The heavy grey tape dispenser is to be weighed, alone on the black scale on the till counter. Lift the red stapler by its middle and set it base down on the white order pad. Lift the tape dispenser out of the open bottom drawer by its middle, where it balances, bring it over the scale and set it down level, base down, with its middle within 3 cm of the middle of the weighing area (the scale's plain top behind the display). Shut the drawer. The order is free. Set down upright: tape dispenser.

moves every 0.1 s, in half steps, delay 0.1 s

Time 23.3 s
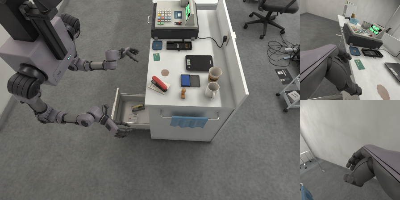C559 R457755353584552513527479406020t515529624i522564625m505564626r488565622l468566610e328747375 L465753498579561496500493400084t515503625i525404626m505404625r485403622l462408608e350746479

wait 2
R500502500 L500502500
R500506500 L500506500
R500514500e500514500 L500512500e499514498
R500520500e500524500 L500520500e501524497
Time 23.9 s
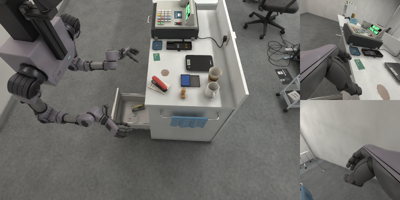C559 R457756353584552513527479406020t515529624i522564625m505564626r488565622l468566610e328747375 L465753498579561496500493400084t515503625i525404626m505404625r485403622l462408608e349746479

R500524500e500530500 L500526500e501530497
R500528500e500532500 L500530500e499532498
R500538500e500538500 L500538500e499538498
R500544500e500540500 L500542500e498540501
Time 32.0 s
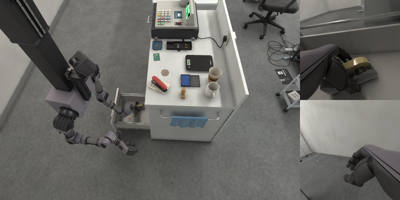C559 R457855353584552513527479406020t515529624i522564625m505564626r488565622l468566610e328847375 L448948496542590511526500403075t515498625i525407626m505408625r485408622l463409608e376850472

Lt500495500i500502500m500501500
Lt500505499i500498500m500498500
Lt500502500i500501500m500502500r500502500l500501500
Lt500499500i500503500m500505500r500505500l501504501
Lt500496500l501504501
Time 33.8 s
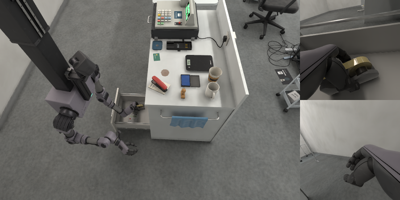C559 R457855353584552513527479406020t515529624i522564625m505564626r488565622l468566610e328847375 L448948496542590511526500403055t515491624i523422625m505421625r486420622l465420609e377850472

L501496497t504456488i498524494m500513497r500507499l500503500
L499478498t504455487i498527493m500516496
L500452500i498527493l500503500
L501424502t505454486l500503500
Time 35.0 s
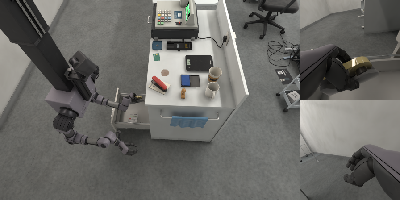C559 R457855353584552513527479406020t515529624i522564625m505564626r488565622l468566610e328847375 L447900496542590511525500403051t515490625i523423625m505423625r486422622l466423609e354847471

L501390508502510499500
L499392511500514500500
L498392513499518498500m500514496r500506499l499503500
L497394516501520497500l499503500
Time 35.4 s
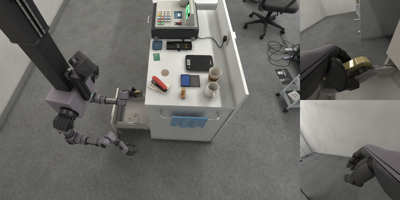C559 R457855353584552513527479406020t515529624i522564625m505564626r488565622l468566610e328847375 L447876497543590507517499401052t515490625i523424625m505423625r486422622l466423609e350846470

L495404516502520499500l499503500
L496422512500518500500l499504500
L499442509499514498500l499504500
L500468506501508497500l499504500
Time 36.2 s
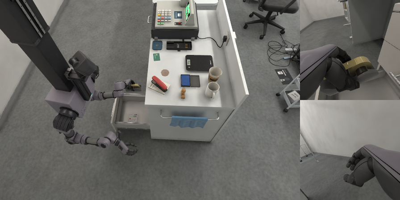C559 R457855353584552513527479406020t515529624i522564625m505564626r488565622l468566610e328847375 L445856500544590500500500400052t515490625i523424625m505423625r486423621l466423609e349846474

Lt504453485l499503500 B497505500
Ll499503500 B492514500
Ll499504500 B487524499
Ll499504500 B482534499
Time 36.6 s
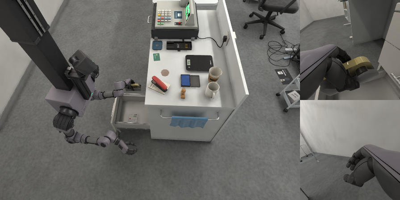C559 R456855355584552513527478406020t515529624i522564625m505564626r488565622l468566610e327847378 L445856503544590500500500400051t515490625i523424625m505423625r486423621l466423609e349846477

Ll498504500 B477542499
Ll498503501 B473548499
Ll498503501 B470553499
Ll498503500 B468556499
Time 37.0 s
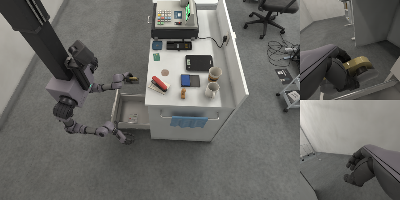C559 R450855378584552512527479406020t515529624i522564625m505564626r488565622l468566610e322847397 L439856525544590500500500400051t515490624i523423625m505423625r486423621l466423609e344846496

Ll498502500 B469556499
Ll498502500 B468557499
Ll498503500 B470554499
Ll498503500 B473549499
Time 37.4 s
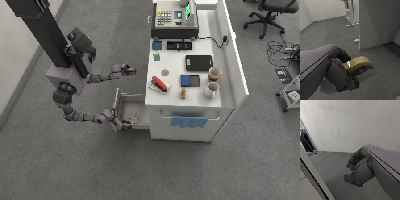C559 R442855405584552512527479406020t515529624i522564625m505564626r488565622l468566610e314847425 L431856553544590500499500400051t515490624i523423625m505423625r486422621l466422609e336846524

Ll498503500 B477542499
Ll498503500 B480535499
Ll498503500 B484527500
Ll498503500 B490517500
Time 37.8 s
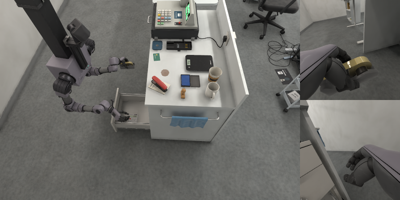C559 R436856426584552512526479406020t515529624i522564625m505564626r488565622l468566610e308847447 L426856573544590500499500400051t515490624i523423625m505423625r486423621l466423609e330846546

Ll498503500 B496508500
Ll498503500
Ll498503500
Ll497503500
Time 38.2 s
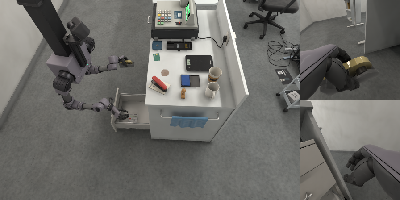C559 R435855429584552512526479406020t515529624i522564625m505564626r488565622l468566610e307847452 L425856576544590500499500400051t515490624i523423625m505423625r486423621l466423609e329846551

Ll497504500
Ll497504500
Ll497504500
Ll497504500
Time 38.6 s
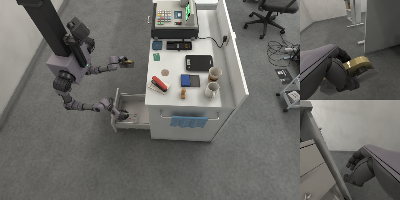C559 R435855429584552512527479406020t515529624i522564625m505564626r488565622l468566610e307847452 L425856576544590500499500400051t515490624i523423625m505423625r486423621l466423609e329846550

Ll497504500
Ll497504500
Ll497504500
R487512504504502501500 Ll497503500
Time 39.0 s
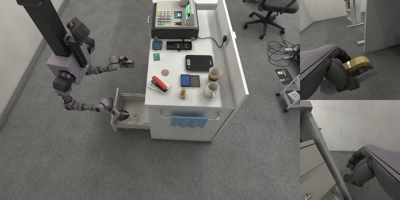C559 R435855428584552512526479406020t515529624i522564625m505564626r488565622l468566610e307847452 L425856575544590500499500400051t515490624i523423625m505423625r486423621l466423609e329846551

R470528506509502503500 Ll497503500
R451544510516504505500 Ll497504500
R432554512521506506500 Ll497504500
R421560516525508506500 Ll497504501
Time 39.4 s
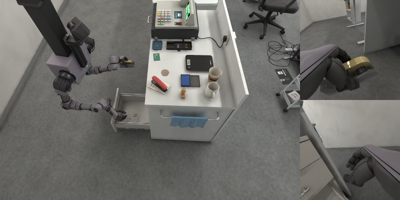C559 R429861430584553514525486404020t515529624i522564625m505564626r488565622l468566610e301845452 L425856576544590500499500400051t515490624i523423625m505423625r486423621l466423609e329846551

R415558518526508508500 Ll497504501
R413556518526510508500 Li498525494l497504500
R413552516526510508500 Ll496502500
R411546517526512508500 Ll496502500
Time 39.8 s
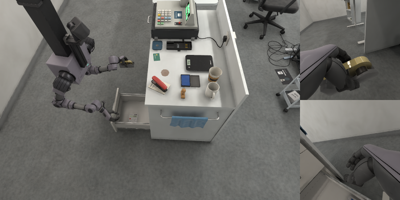C559 R410874433582554519519506402020t515529624i522564625m505564626r488565622l468566610e285838454 L425856576544590500499500400051t515490624i523423625m505423625r486423621l466423609e329846551

R408542516527512510500 Li498526493l496503500
R405540519525514511500 Ll496503500
R403536520524514509500 Ll496503500
R406534521524514509500 Ll496504500
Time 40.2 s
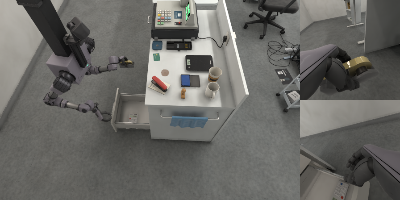C559 R390883437580556522508526404020t515529624i522564625m505564626r488565622l468566610e271827454 L425856576544590500499500400051t515490624i523423625m505423625r486422621l466423609e329846551

R411536517522514510500 Ll496504500
R449558511513510506500 Ll496504500
R491588503505504503500 Ll496504500
R520596502 Ll496504500
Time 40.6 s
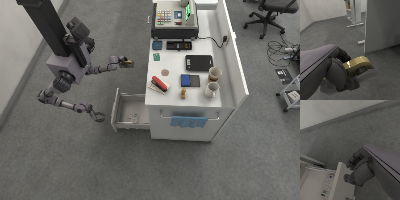C559 R372893440579557523497540409020t515529624i522564625m505564626r488565622l468566610e263819455 L425856576544590500499500400051t515490624i523423625m505423625r486422621l466423609e329846551

R525592500 Ll496504500
R531566498 Ll496504500
R541534497 Ll496504500
R552516498 Ll496504500
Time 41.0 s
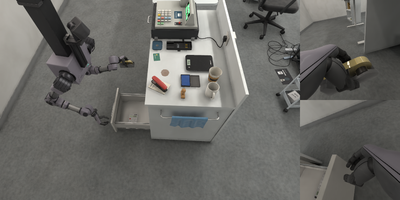C559 R378913440579557523497541409020t515529624i522564625m505564626r488565622l468566610e273829456 L425856576544590500499500400051t515490624i523423625m505423625r486423621l466423609e329846551

R562504496 Ll496504500
R578498495 Ll496504500
R604496495i500502501 Ll496504500
R616496495 Ll496504500
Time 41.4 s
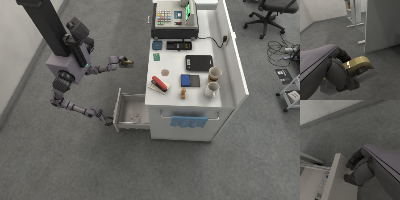C559 R389914439579558523496541409019t515529624i522563624m505564626r488565622l468566610e283836456 L424856576544590500499500400051t515490624i523423625m505423625r486423621l466423609e329846551

R622496493i500503501 Ll495504501
R618496492i500503501 Ll495504501
R611498492 Lm500515496l495504500
R609498493 Ll495503500
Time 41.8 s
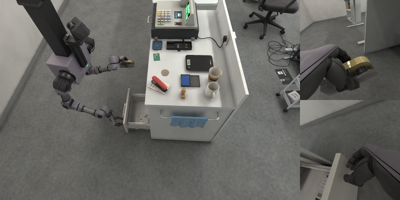C559 R416914438579557523496541409020t515529624i522564625m505564626r488565622l468566610e301845455 L425856576544590500499500400051t515490624i523423625m505423625r486422621l466423609e329846551

R611498492 Ll495503500
R611498492 Ll495504500
R611498492i500503501 Ll495504500
R611498492 Ll495504500
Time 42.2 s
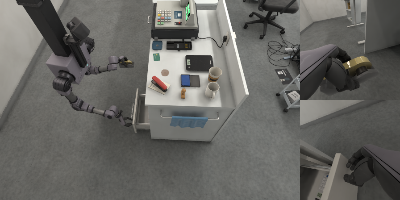C559 R439914436579557523497541409020t515529624i522564625m505564626r488565622l468566610e323850453 L425856576544590500499500400051t515490624i523423625m505423625r486423621l466423609e329846551

R611498492 Ll495504500
R609498493 Ll495504500
R609498493 Ll495504500
R605498492 Ll495504500
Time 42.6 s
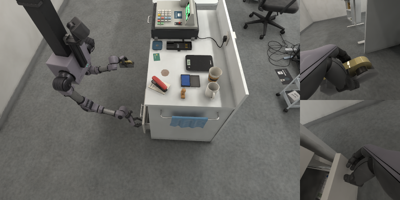C559 R462914434579557523497541409020t515529624i522564626m505564626r488565622l468566610e346848449 L425856576544590500499500400051t515490624i523423625m505423625r486423621l466423609e329846551

R597498493 Ll495504500
R577498496 Ll495504500
R554498497 Ll495504500
R527502497 Ll495504500
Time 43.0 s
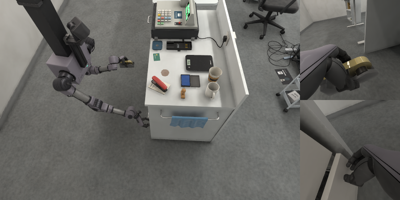C559 R480914433579557523497541409021t515529624i522566626m505564626r488565622l468566610e369840445 L425856576544590500499500400051t515490624i523423625m505423625r486423621l466423608e329846551

Ri500499499 Ll495504500
R496502501 Ll494504500
Ll494504501
Ri500499500 Ll494504501
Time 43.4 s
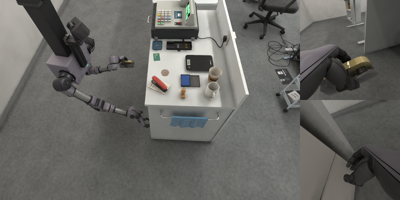C559 R483914433579557523497541409020t515529624i522565625m505564626r488565622l468566610e375837443 L425856576544590500499500400051t515490624i523423625m505423625r486423621l466423608e329846551

R506498500 Ll494504500
R511498501 Ll494503500
R513500500 Ll494503500
R513500500 Ll494504500
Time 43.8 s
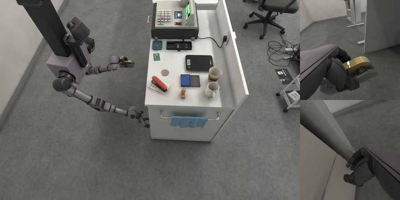C559 R484914433579557523497541409020t515529624i522564625m505564626r488565622l468566610e376836443 L425856576544590500499500400051t515490624i523423625m505423625r486422621l466423609e329846551

R513500500 Lt503453486l494504500
R513500500 Ll494504500
R513500500 Ll494504500
R513500500 Li498525494l494504500
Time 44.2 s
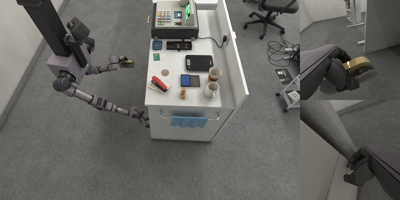C559 R487914433579557523497541409020t515529624i522564625m505564626r488565622l468566610e381832442 L425856576544590500499500400051t515490625i523424625m505423625r486422621l466423609e329846551

R513500500 Ll494504500
R515498501 Ll494504500
R518496503i500503501 Ll494504500
Ll494504500
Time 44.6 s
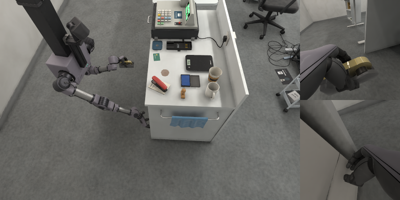C559 R487915432579557522496541409019t515529624i522561624m505564626r488565622l468566610e388827441 L424856576544590500499500400051t515490625i523424626m505423625r486422621l466423608e329846551

R509498503i500506502 Lt504453485l494504501
Ll494504501
Ri501507502 Ll493504500
Ri501508502 Ll493503500
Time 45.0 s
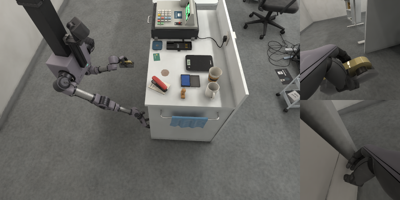C559 R487915432579557522496541409019t515529624i522561624m505564626r488565622l468566610e390824441 L424856576544590500499500400051t515490624i523423626m505423625r486422621l466423609e329846551

Ll493504500
Ri501509502 Ll493504500
R507496502e486514503 Ll493504500
R494496502i501509502e441554507 Ll493504500
R482496502i501509502e422568511 Ll493504500
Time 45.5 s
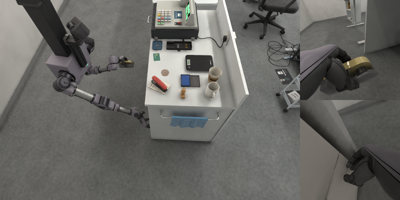C559 R487915432579557522496541409020t515529624i522564625m505564626r488565622l468566610e389825441 L425856576544590500499500400051t515490624i523423626m505423625r486422621l466422608e329846551

R461498503i500503501 Ll493504500
R436500504i500496499 Ll493504500
R422502507i499494499 Ll493504500
R430500506 Ll493504500
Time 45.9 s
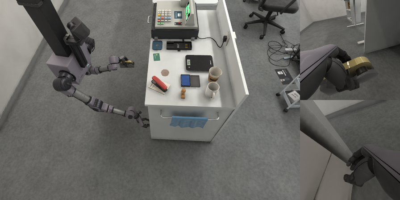C559 R477915433579558523496541409022t515529624i522568626m505564626r488565622l468566610e370840444 L425856576544590500499500400051t515490624i523423626m505423625r486422621l466423608e329846551

R454498502 Lt505453485l493504501
R483498499i500499500 Ll493505501
R502498499 Ll493504500
Ll492504500
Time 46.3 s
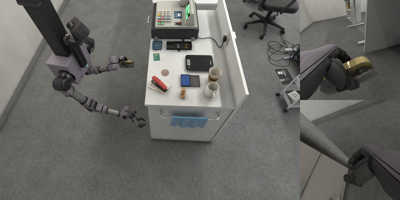C559 R468914434579557523496541409020t515529624i522565626m505564626r488565622l468566610e357846447 L425856576544590500499500400051t515490625i523423626m505423625r486422621l466423609e329846551

Ll492504500
Ll492504500
R497502503 Ll492504500
R499502503 Ll492504500
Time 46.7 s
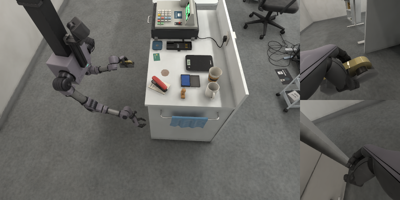C559 R469914434579557523497541409020t515529624i522565626m505564626r488565622l468566610e357846447 L425856576544590500499500400051t515490625i523423626m505423625r486423621l466423608e329846551

R501502502 Ll492504500
Ll492504500
Lt504453485l492504500
Li499525493l492504500
R499500498 Ll492504500
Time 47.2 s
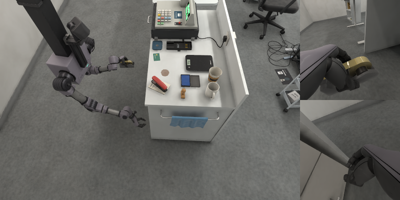C559 R469915434579557523497541409020t515529624i522565626m505564626r488565622l468566610e356846447 L425856576544590500499500400051t515490625i523423626m505423625r486422621l466423608e329846551

R497500480498500501500 Ll492505501
R494498458494502500500 Li499525493l492505501
R491496434487504500500 Li499525493l492504500
R484496415485504501500 Li499525493l492504500
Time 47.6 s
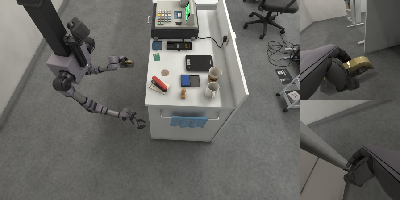C559 R468915430579558521496539408020t515529624i522565626m505564626r488565622l468566610e356846445 L425856576544590500499500400051t515490625i523423626m505423625r486423621l466423609e329846551

R482492403484502501500 Li499525493l492504500
R481488399484504501500 Li499525493l492504500
R482486401484504501500 Li499525493l492504500
R480482401484504501500 Li499525493l492504500
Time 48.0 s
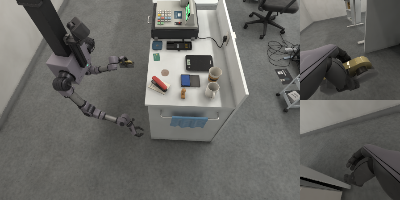C559 R464913409579560512493528404020t515529624i522565626m505564626r488565622l468566610e353846435 L425856576544590500499500400051t515490625i523423626m505423625r486423621l466423608e329846551

R481478405483504499500 Li499525493l492504500
R478474402481504500500 Li499525493l492504500
R479472404482502502500 Li499525493l492504500
R479470406484502501500 Li499525493l492505500
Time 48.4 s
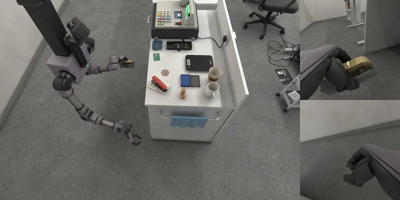C559 R459909386579562502491515402020t515529624i522565626m505564626r488565622l468566610e349845424 L425856576544590500499500400051t515490625i523423626m505423625r486423621l466423608e329846551

R480466408483504499500 Li499525493l491505500
R480464414483504499500 Li499525493l491505501
R484470432485502501500 Li499525493l491505501
R488476451490502501500 Li499525493m500515495l491504500
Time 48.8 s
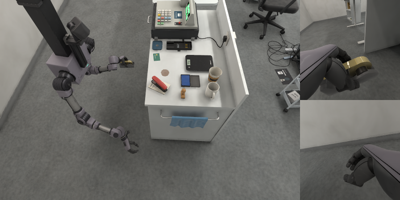C559 R454901366578562492489502401020t515529624i522565626m505564626r488565622l468566610e346843414 L425856576544590500499500400051t515490625i523423626m505423625r486423621l466423608e329846551

R494486475494502500500 Li499525493l491504500
R498496494 Lt503453485i499525493l491503500
Li499525493l491504500
Li499525493l491504500
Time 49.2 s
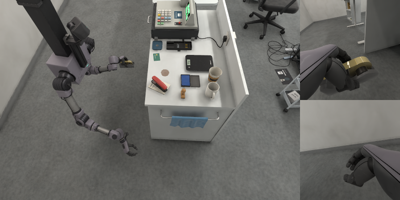C559 R452898358578562489488497401020t515529624i522565626m505564626r488565622l468566610e344842410 L425856576544590500499500400051t515490624i523424626m505423625r486423621l466423608e329846551

Li499525494l491504500
Li499524494l491505500
R502500499 Li499524494l491505500
R504498499 Li499525494l491505500
R504498499 Lt505453486i499525494l491505500
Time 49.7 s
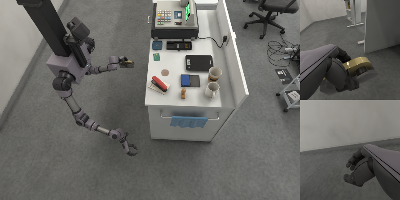C559 R452898359578562488488497401020t515529624i522565626m505564626r488565622l468566610e344842410 L425856576544590500499500400051t515490624i523424626m505423625r486423621l466423608e329846551

Lt505453485i499525493l491505501
Li499525493l491505501
Li499525493l490505500
Li499525493l490504500
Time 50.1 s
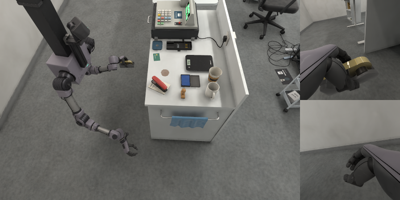C559 R453898358578562488488497401020t515529624i522565626m505564626r488565622l468566610e345841410 L425856576544590500499500400051t515490624i523424626m505423625r486423621l466423609e329846551

R501494502 L500492500i499525493l490504500
R501488502e500488500 L500484500i499525493l490504500e502488499
R502482499e502478499 L501476502i499525493l490504500e500478500
R502476499e502472499 L501472502i499525493l490504500e499472503
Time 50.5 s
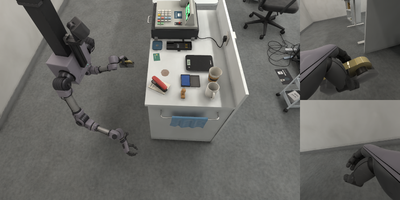C559 R453897358578562488488496401020t515529624i522565626m505564626r488565622l468566610e344841410 L425855576544590500499500400051t515490624i523424626m505423625r487423621l466423608e329845550

R501470502e500468500 L500468500i499525493l490505500e500468500
R501464502e500462500 L500460500i499525493l490505500e499462498
R501458502e500458500 L500454500i499525493l490505500e502460499
R502452499e497458497 L501450502i499524494l490505501e504460499
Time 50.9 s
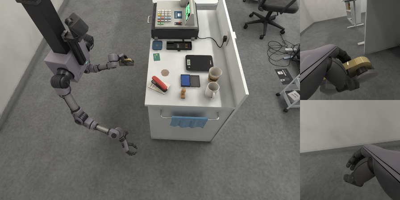C559 R453890358578562488488497401020t515529624i522565626m505564626r488565622l468566610e344833410 L425848576544590500499500400051t515490624i523424626m505423625r487423621l466423608e329838551

R502448499e494458496 L501444502i499524494l490505501e508462497
R501454502e497458499 L500450500i499525493l490505500e505460496
R500460500e500458500 L500454500i499525493l489504500e501458497
R500458500e499458498 L500454500i499525493l489504500e502458499
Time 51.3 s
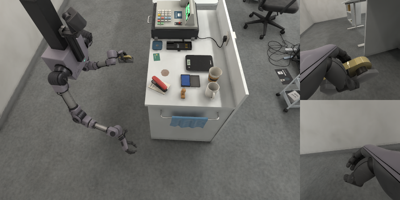C559 R453879358578561488488497401020t515529624i522565626m505564626r488565622l468566610e344824410 L425837576544590500499500400051t515490624i523424626m505423625r487423621l466423608e330829550

R500456500e499458498 L501452502i499524494l489504500e502460499
R501462502e500460500 L501458502i499524493l489505500e500460500
R503462501e500460500 L500458500i499525493l489505500e500460500
R503458501e499460498 L500456500i499525493l489505500e501460497
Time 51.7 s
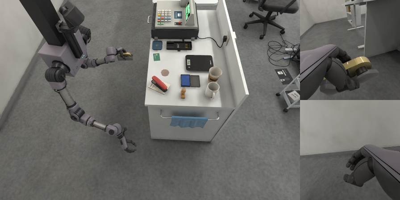C559 R453871358578562488488497401020t515529624i522565626m505564626r488565622l468566610e344815410 L425829576544590500499500400051t515490624i523424626m505423625r487423621l466423608e330820550

R500458500e499458498 L500456500i499524494l489505500e502458499
R500460500e499460498 L500458500i499524494l489505500e500460500
R501460502e500458500 L501456502i499524494l489505500e500460500
R500462500e500460500 L501458502i499525493l489505501e500460500
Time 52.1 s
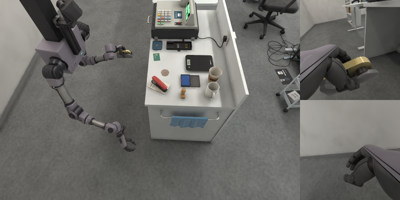C559 R453861358578561488488497401020t515529624i522565626m505564626r488565622l468566610e344806410 L425819576544590500499500400051t515490624i523424626m505423625r487423621l466423608e330811550

R503462501e500460500 L501458502i499525493l489505501e500460500
R502458499e499460498 L500454500i499524493l489505500e501460497
R500458500e499460498 L500454500i499524494l489504500e501460497
R500460500e500460500 L500456500i499524494l489504500e500460500
